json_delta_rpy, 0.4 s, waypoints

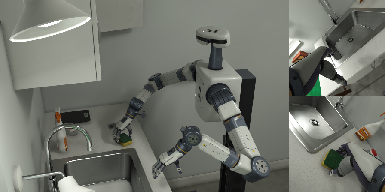R 547 -86 27, 0 0 -100, 88 48 0, 72, tips 15 5 125, 21 91 126, 4 93 125, -12 94 122, -28 95 107. L 364 402 138, 0 0 -100, -100 0 0, 96, tips 15 12 123, 21 -106 124, 4 -106 125, -13 -107 122, -28 -104 102. Base. Camera 567 1603 1077, -8 -91 -42, -100 9 -2

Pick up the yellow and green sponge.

{"right": {"position": {"x": 0.0, "y": 0.0, "z": -1.0}, "rotation": {"roll": 0.0, "pitch": -0.1, "yaw": 0.0}, "grip": 0.70, "thumb": {"thumb_x": 0.4, "thumb_y": 5.4, "thumb_z": -1.0}, "index": {"index_x": 0.0, "index_y": -4.3, "index_z": -0.5}, "middle": {"middle_x": 0.0, "middle_y": -8.2, "middle_z": -0.1}, "ring": {"ring_x": 0.0, "ring_y": -6.0, "ring_z": 0.0}, "little": {"little_x": 0.0, "little_y": -5.0, "little_z": 2.0}}, "left": {"position": {"x": -0.1, "y": 0.1, "z": 0.0}}, "base": {"forward": 0.0, "left": 0.1, "turn_left": 0.0}}
